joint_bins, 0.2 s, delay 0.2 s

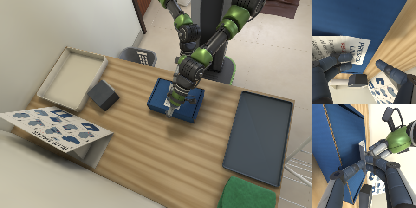R joints -46 -11 93 -25 -61 54, 475 -4 104, 95 1 -32, 32 1 95, 0, tips 0 -5 142, 12 9 143, -12 9 143. L joints -21 8 78 -6 -35 -138, 579 -14 79, 14 -42 -90, 98 15 9, 48, tips 0 33 130, 12 -31 127, -12 -32 131. Torso joints 762. Base. Camera 850 205 884, -30 -31 -90, -38 90 -19

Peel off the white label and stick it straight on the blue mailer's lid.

128 128 128 128 128 128 0 128 128 128 128 128 128 128 128 128 128 128 128 128 128 128 98 128 128 128 128 127 129 128 128 128 128 128 128 128
